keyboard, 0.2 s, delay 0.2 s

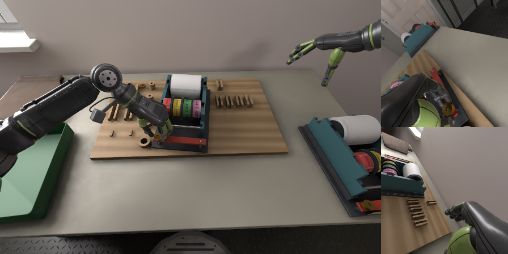R 351 325 471, -19 98 6, -68 -18 71, 96, tips 15 -12 123, 21 106 124, 4 107 126, -12 107 121, -28 104 102. L -107 470 338, 0 100 1, -98 0 18, 21, tips 15 -28 124, 24 -64 126, 6 -64 126, -10 -40 66, -21 -39 59. Base. Head 0 52. Camera 545, 0 78 62, 100 0 0

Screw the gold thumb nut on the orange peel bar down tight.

L> x19 thumb 2 -13 -4 index -1 7 -2 middle -1 6 -3 ring 0 0 -1 little 1 0 -1
